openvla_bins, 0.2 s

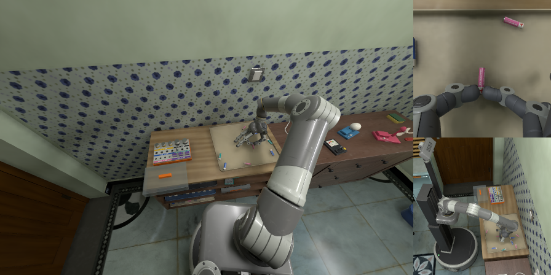R 317 48 948, -10 87 48, -99 -5 -11, 3, tips 0 -16 158, 30 114 165, 0 11 160, -30 113 166. Base. Camera 1653, 0 -63 -78

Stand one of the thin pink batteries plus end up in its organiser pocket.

94 126 117 145 134 133 0 128 128 128 128 128 128 128 128 128 128 128 128 128 128 128
